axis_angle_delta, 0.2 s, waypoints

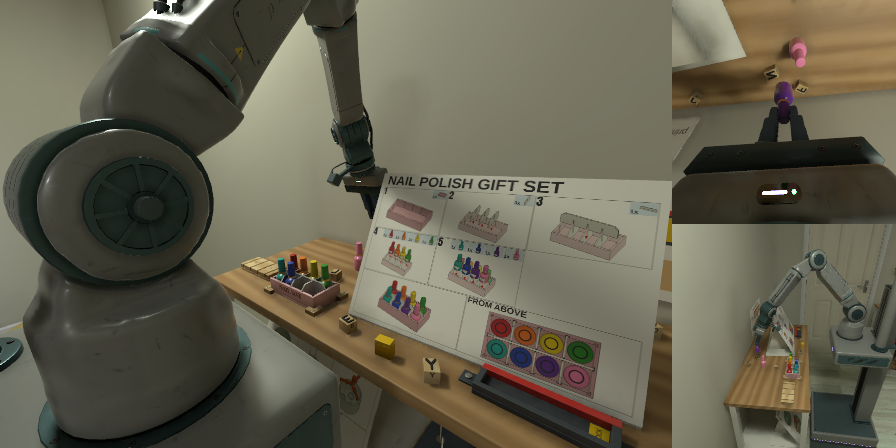R 619 184 150, 34 -3 -94, 1 100 -3, 15. Base. Camera 19 -290 341, 67 69 -27, 71 -70 -6

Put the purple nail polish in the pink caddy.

position: -4.8 0.7 1.7; rotation: 0.00 0.00 1.00 1.5; gripper: 0.0
